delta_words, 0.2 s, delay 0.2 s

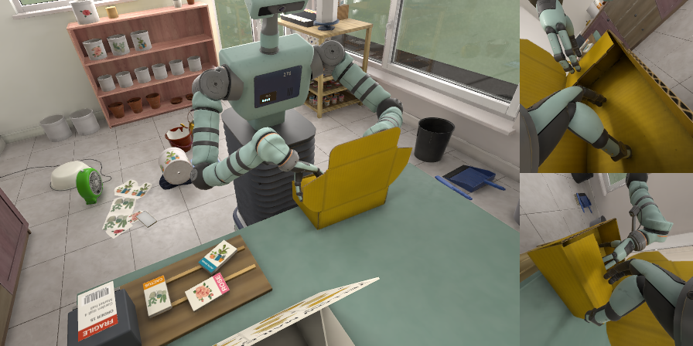R 100 600 675, 18 88 -43, 93 -1 37, 62, tips 13 2 104, 18 77 105, 4 77 106. L 221 674 736, -2 100 -2, 79 3 61, 81, tips 13 8 102, 18 -89 104, 4 -90 105. Base. Camera 1467, -5 60 80, 100 9 0

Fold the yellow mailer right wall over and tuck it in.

R left 1 down 30 near 3 tipaway 0 close 14t500509500i500491500m500492500 L down 10 tipaway 1 tipright 1t503498500i500500500m500503502
